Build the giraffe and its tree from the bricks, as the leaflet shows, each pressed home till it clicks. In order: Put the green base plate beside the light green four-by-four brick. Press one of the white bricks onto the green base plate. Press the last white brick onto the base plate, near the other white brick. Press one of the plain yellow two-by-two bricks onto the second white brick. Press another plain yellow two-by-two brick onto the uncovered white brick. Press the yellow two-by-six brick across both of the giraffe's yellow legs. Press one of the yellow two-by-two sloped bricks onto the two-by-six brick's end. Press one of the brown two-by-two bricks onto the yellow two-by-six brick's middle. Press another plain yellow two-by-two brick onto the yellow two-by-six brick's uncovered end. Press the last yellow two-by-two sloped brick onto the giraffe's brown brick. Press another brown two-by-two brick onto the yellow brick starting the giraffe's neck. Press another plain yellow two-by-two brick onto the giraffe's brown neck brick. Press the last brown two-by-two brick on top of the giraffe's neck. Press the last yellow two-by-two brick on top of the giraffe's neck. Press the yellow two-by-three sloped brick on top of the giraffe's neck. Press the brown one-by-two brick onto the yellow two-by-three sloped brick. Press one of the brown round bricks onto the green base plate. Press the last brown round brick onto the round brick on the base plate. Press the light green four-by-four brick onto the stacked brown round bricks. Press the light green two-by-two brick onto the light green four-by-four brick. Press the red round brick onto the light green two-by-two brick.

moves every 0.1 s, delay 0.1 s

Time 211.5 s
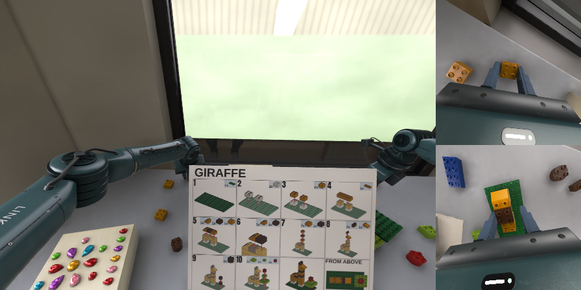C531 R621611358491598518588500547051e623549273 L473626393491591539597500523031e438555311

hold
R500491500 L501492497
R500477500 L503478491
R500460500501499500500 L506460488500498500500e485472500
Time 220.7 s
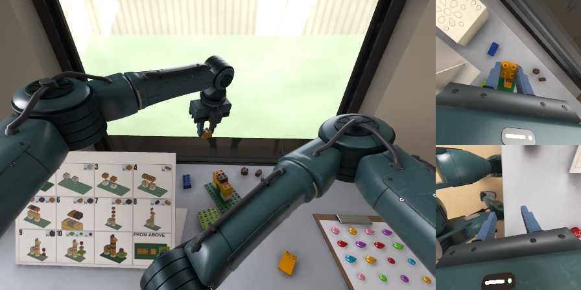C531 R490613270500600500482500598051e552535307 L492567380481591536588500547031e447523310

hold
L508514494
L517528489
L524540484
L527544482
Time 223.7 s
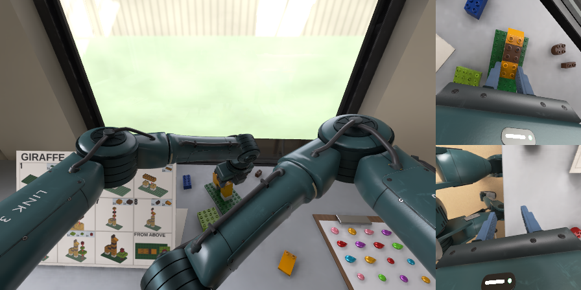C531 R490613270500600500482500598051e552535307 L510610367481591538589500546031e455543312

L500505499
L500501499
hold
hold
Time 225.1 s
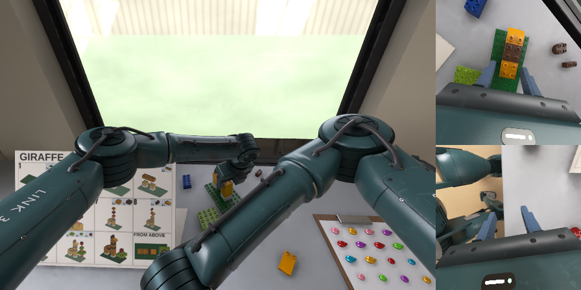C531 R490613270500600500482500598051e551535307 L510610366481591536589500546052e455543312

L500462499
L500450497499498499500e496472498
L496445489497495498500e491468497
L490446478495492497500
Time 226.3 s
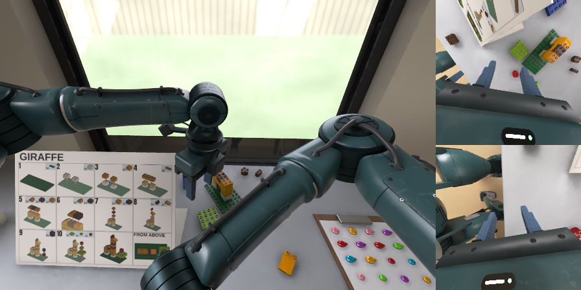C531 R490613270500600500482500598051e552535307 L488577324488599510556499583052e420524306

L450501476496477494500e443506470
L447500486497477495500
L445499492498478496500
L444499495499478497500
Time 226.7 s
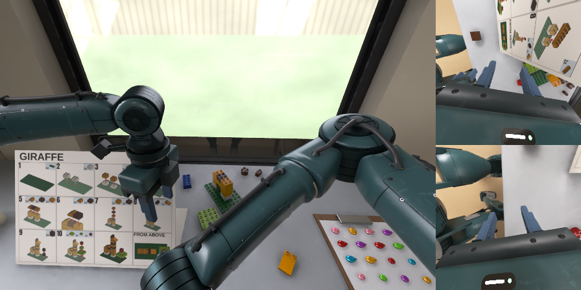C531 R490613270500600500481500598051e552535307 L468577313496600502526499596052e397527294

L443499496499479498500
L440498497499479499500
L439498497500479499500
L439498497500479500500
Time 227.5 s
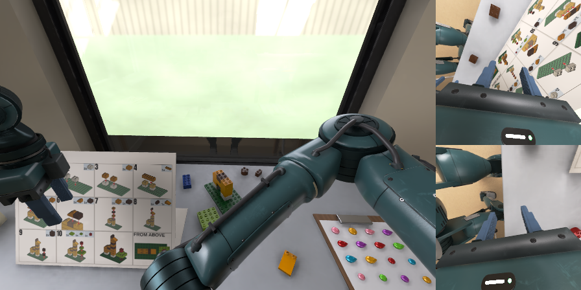C531 R490613270500600500482500598051e552535307 L418575310500600500465500594052e369538255

L436498496499479502500
L436498496499478502500
L438498498499478502500
L439498503499478502500
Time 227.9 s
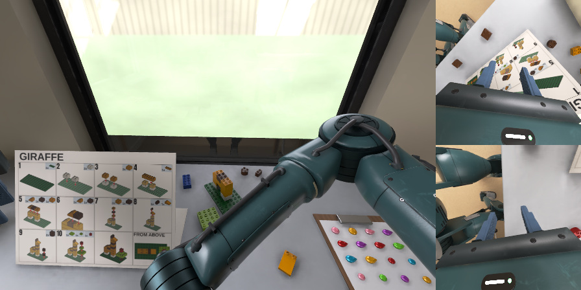C531 R490613270500600500482500598051e552535307 L391574309499600498438501578052e367542242

L440498512499478502500
L444498523500477501500
L451498535500477501500
L458499544501478501500e509486545
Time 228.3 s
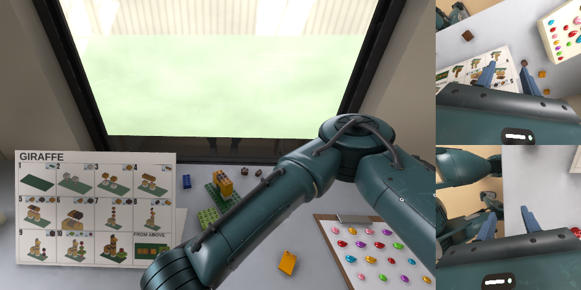C531 R490613270500600500482500598051e552535307 L366573313499600497416501554052e367542243

L463504549501479501500e513484550
L467512548502480501500
L472527542502483501500
L481543531502487501500
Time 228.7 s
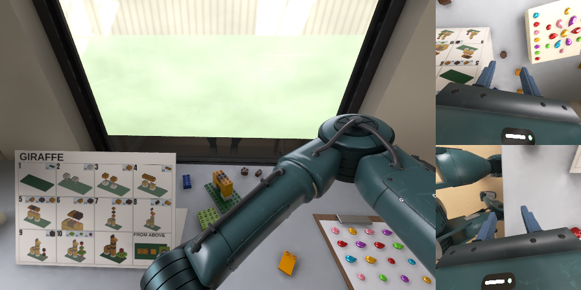C531 R490613270500600500482500598051e551535307 L350575331501600497403502525052e372537262

L489553520502491502500
L496552510502495502500
L500540505
L501520502501499500500
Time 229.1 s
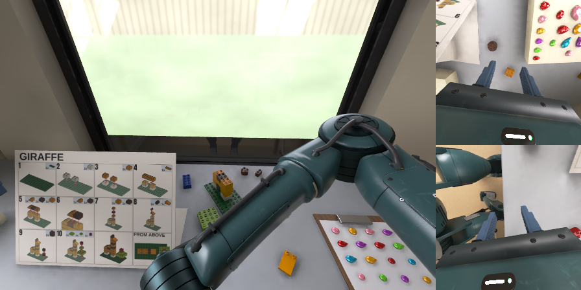C531 R490613270500600500481500598051e552535307 L344595340500600499401500511052e376541272

hold
hold
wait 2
B500501500
B500503500
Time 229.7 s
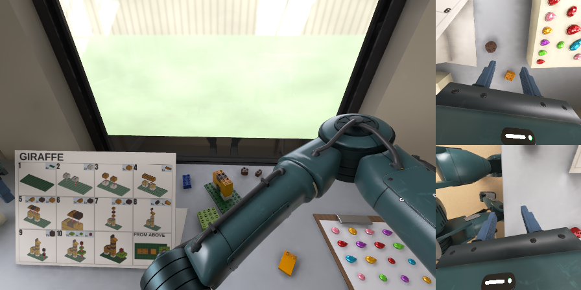C531 R490613270500600500482500598051e552535307 L344600340500600500401500510052e376543271

B501507500
B502511500
B502514500
B502518500
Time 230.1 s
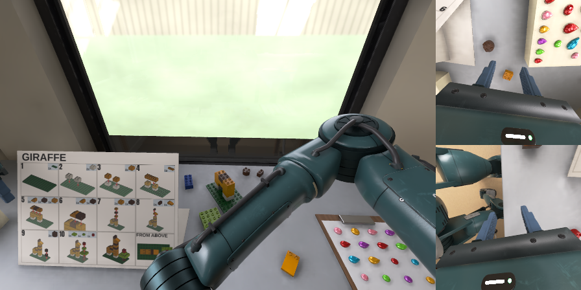C531 R490613270500600500482500598051e551535307 L344600340500600500401500510052e375543272

B502521501
B503525501
B503528501
B504531500
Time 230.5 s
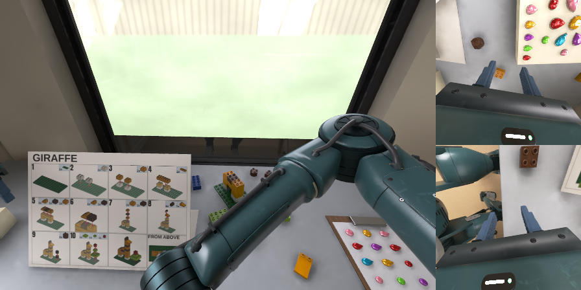C531 R490613270500600500482500598051e551535307 L344600340500600500401500510052e376543272

B504532500
B504535500
B504537501
B505538501
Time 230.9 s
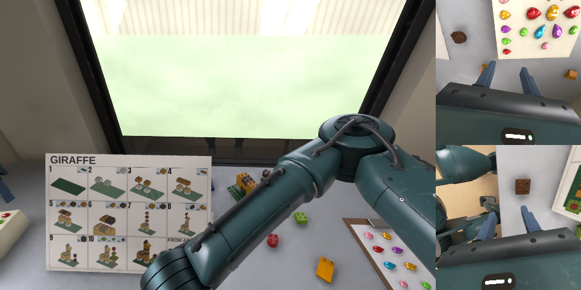C531 R490613270500600500482500598051e551535307 L344600340500600500401500510052e375543271

B505539501
B505540500
B505540500
B505540501
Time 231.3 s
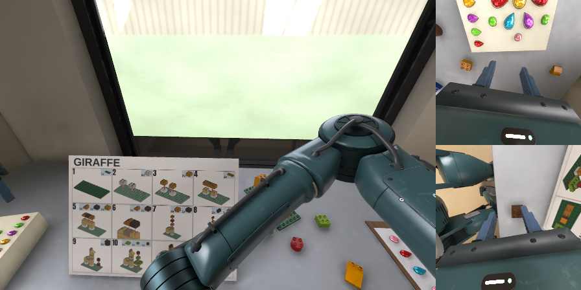C531 R490613270500600500482500598051e549535307 L344600340500600500401500510052e373543272

B505539501
B505539501
B504537500
B504536500
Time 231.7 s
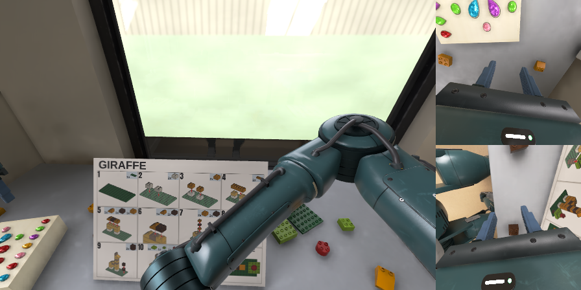C531 R490613270500600500482500598051e552535307 L345600340500600500401500510052e376543272

B504534500
B504532501
B504529501
B503527501
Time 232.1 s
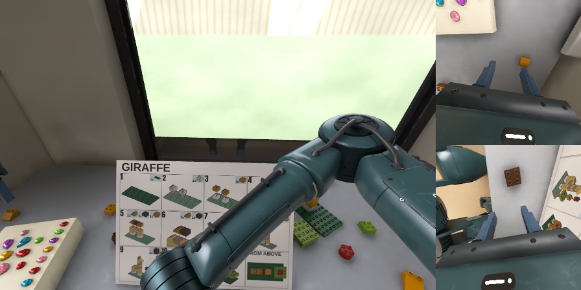C531 R490613270500600500482500598051e552535307 L345600340500600500401500510052e376543271

B503524500
B502521500
B502517500
B502513500
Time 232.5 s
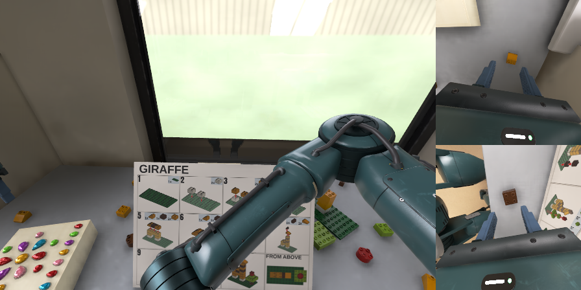C531 R490613270500600500482500598051e552535307 L345600340500600500401500510052e376543272

B502510500
B501506500
hold
hold
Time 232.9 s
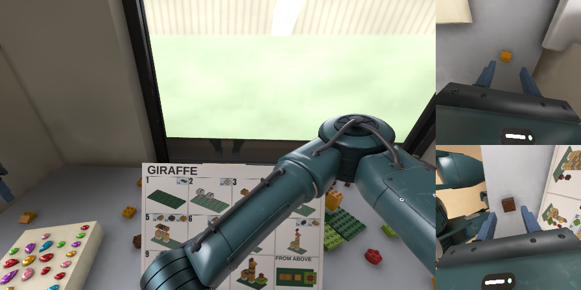C531 R490613270500600500482500598051e552535307 L345600340500600500401500510052e376543271

hold
hold
hold
hold
L500513502
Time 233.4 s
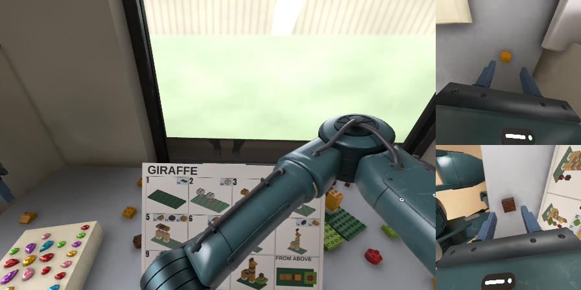C531 R490613270500600500481500598051e552535307 L345600340500600500401500510052e376543272

L500526504
L501532504500501500500
L500527503
L500515502
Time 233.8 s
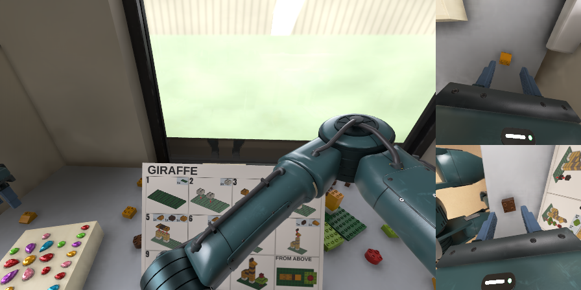C531 R490613270500600500482500598051e552535307 L345609341500600500401500511052e377546274

L500505501
hold
L500500500
L500502501
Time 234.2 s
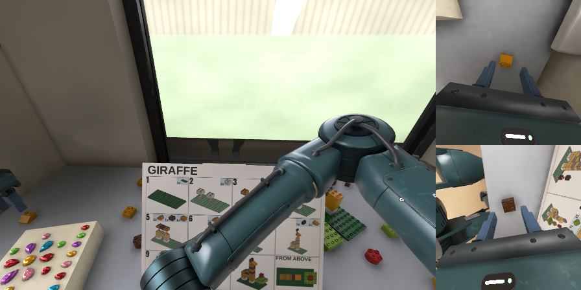C531 R490613270500600500482500598051e552535307 L345613342500600500401500511052e377548275

L504514505
L507527508500501500500
L505533507
L501530503
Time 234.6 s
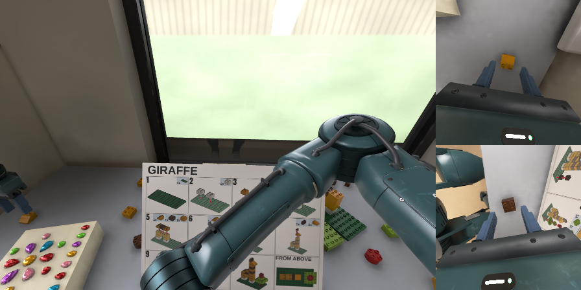C531 R490613270500600500482500598051e551535307 L346618344500600500401500511052e379551277

L500517500500500501500
L500506500
hold
hold
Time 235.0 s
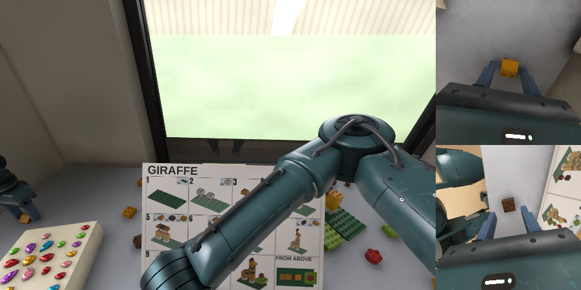C531 R490613270500600500482500598051e552535307 L347626344500600500401500512052e382555280

R502515501
R504530502 L500500500
R504535501
R502528500
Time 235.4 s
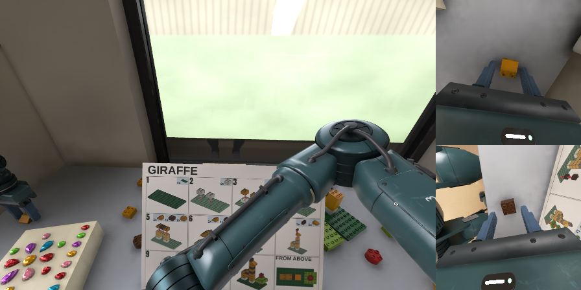C531 R491619270500600500482500598051e551539307 L347626345500600500401500512052e382555280

R500516500
hold
R500501500
hold
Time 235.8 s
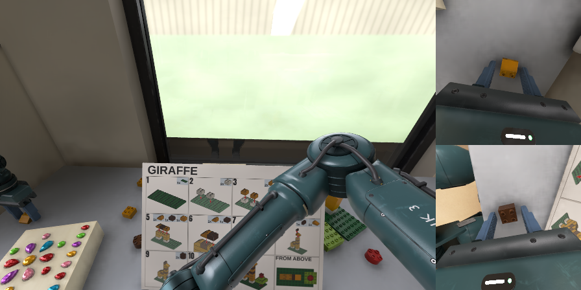C531 R491627270500600500482500598051e550543307 L347626344500600500401500512052e382555280

R500500500500500500460 L500500500500500500460
R500499500500500500460 L500500500500500500460
R500499500500500500460 L500500500500500500460
R500500500500500500460 L500500500500500500460
R500500500500500500467 L500500500500500500466
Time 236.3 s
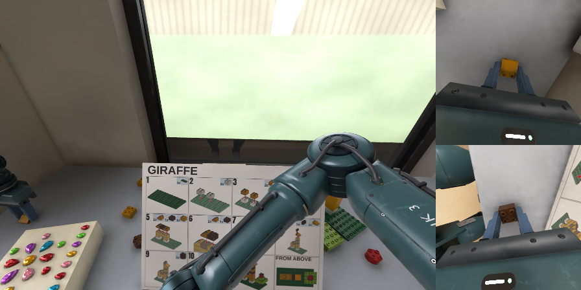C531 R491627270500600500482500598031e550543307 L347626344500600500401500512031e382555280

hold
R500498500 L500498500
R500485500 L500485500
R503471501 L503471501500501500500
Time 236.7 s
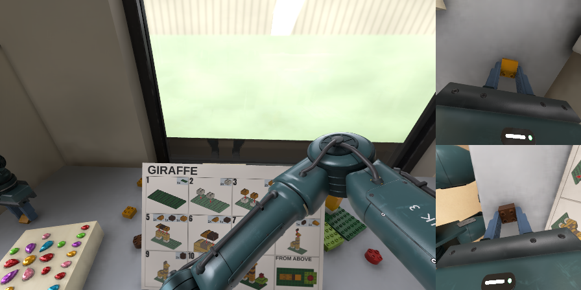C531 R491626270500600500482500598030e551543307 L347626344500600500401500512030e382554279

R514461506500504500500 L517463502500509500500
R528459512500509500500 L534465505500518499500e488480484
R543463518500513500500e558471494 L551473507500527499500
R552471521500514500500e568476487 L561483509499532500500
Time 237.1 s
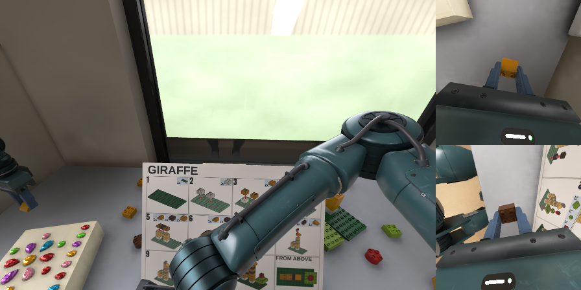C531 R497612273500600500488500599030e560534307 L354613346500600500403499525030e377548274

R556475523500515500500e575482479 L566488509499534500500
R557477523500515499500e573486471 L567490510500533499500
R558477524500516499500e572488462 L568489510500534499500
R557477523500516499500 L567489509500534499500
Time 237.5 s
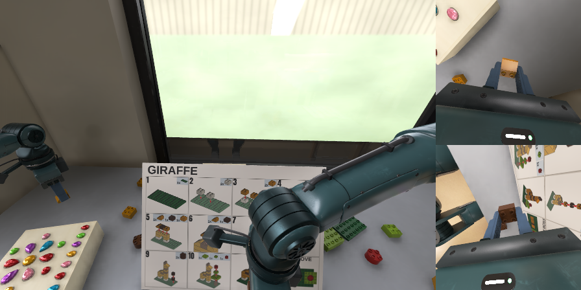C531 R522599283499600500512500599030e590526298 L384606349500600500429499571030e377544274

R558477523499515499500 L566489510500534499500
R558477523499515499500 L567489510500534500500
R558477524500516499500 L566490510500533500500
R559476524500516499500 L567490509500534500500
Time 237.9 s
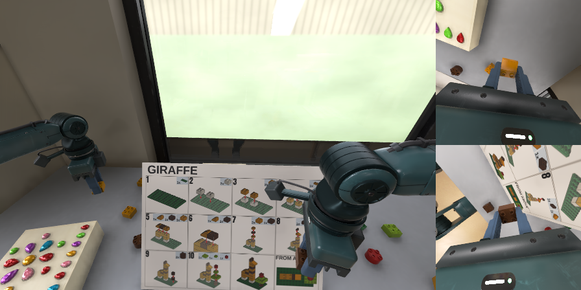C531 R546589293500600500534500594030e616525278 L412601353499600500472499596030e382544281

R557477524500515499500e527505456 L566490509499533500500e526493529
R557477526500516499500 L568489510500534499500e532491530
R554480531500516499500 L566489510500533499500
R550481538500517500500 L566490509500534500500
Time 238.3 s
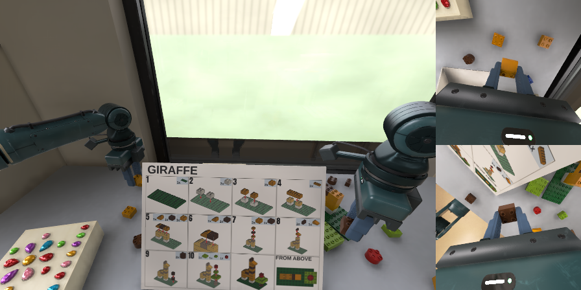C531 R569579303500600500554500584030e629527259 L440596357500600500521500598030e393541294

R543483547500517499500 L566489509500534500500
R536486553500517499500e491490518 L566489510500534500500
R530489558500516499500e485487528 L566490510500534500500
R526493561500515499500e481489533 L564490509500532499500
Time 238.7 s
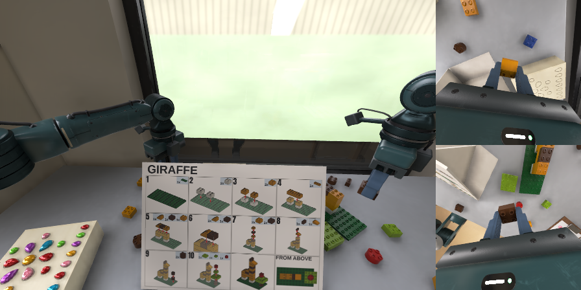C531 R586573323499600499573501569030e628528259 L467592360499600500565501576030e412540305

R524502561501515499500e477493538 L554491507500527499500
R522514557501515499500 L539493506501520500500
R516534543501512499500 L521497503501511500500
R510551527501509499500 L507499501500504500500
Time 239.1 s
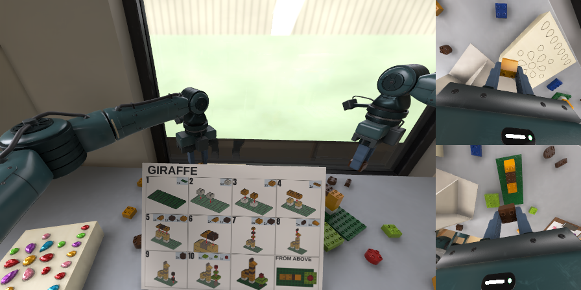C531 R595575347499600499586501552030e620525274 L488589363500600500588500548030e432538311

R504555514501505499500
R501547506501503499500e498515507
R499528501
R499510500
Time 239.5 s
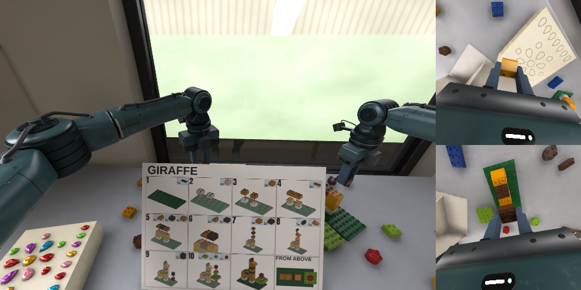C531 R597595351500600500589500545030e617532279 L489589363500600500588500547030e433538312

L500500500
hold
hold
B500498500
B500495500
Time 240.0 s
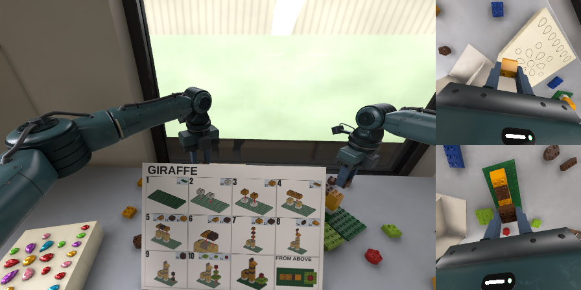C531 R597596352500600500589500546030e618533279 L489589363500600500588500547030e433538312

B500492500
B500489500
B500485500
B500482500
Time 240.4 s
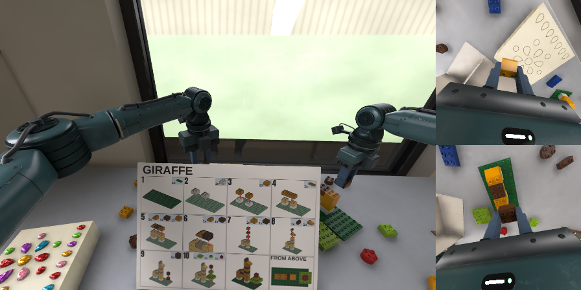C531 R597596352500600500589500546030e617533279 L489589363500600500588500547030e433538312

B500479499
B500477499
B500474499
B500472500
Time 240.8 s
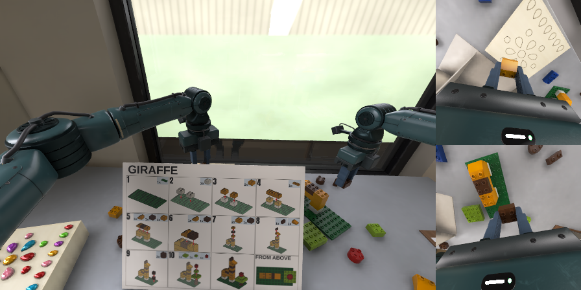C531 R597596352500600500589500546030e616533279 L489589363500600500588500547030e432538312

B500469500
B500466500
B500465499
B500463499
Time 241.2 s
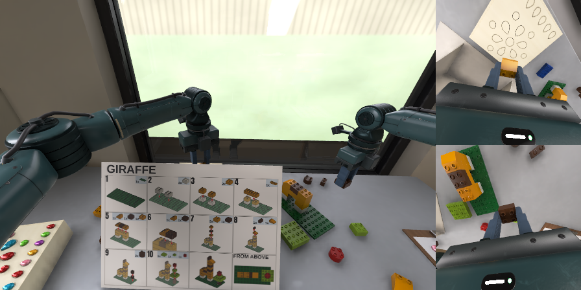C531 R597596352500600500589500546030e616533279 L489589363500600500588500547030e432538312

B500462499
B500461499
B500461499
B500459500
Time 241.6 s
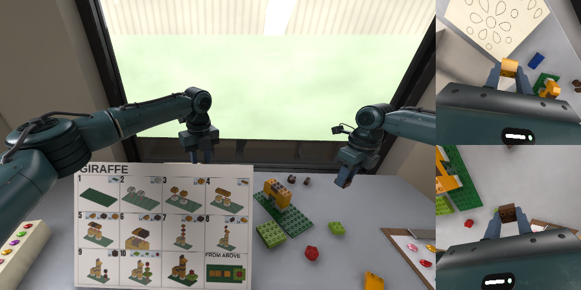C531 R597596352500600500589500546030e615533279 L489589363500600500588500547030e431538312

B500459500
B501459499
B501459499
B500461499
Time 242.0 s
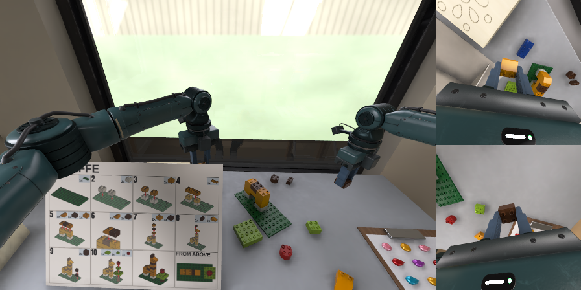C531 R597596352500600500589500546030e615533279 L489589363500600500588500547030e431538312

B500461499
B500462499
B500463500
B500465500
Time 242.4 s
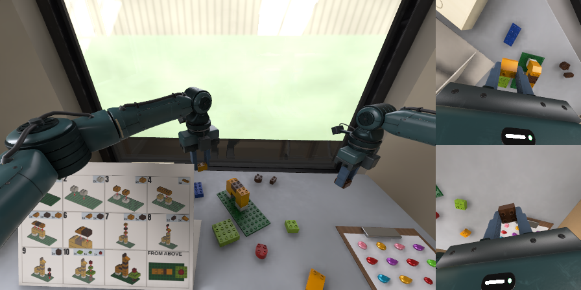C531 R597596352500600500589500546030e615533279 L489589363500600500588500547030e431538312

B500467500
B500469499
B500471499
B500474499
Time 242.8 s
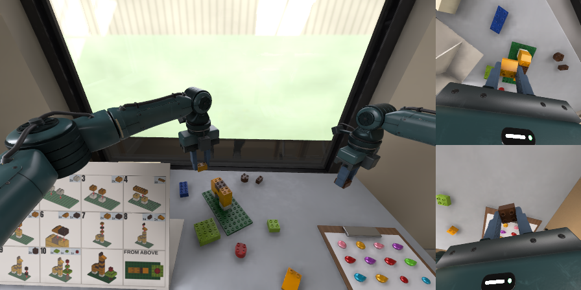C531 R597596352500600500589500546030e616533279 L489589363500600500588500547030e432538312

B500476500
R500500500 B500479500
B500482500
B500486500
